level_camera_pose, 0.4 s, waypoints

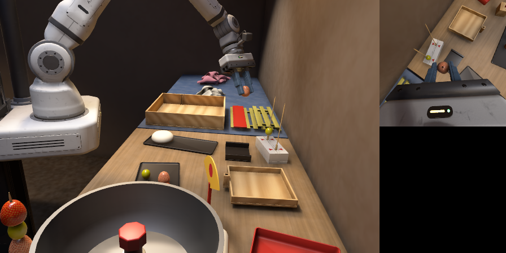R 187 208 910, 28 84 -46, -86 1 -52, 29. Camera 411, 1 35 94, 100 -3 0
R547552477528584454414501448029

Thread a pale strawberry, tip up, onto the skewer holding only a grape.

R563547483536583456422500437028
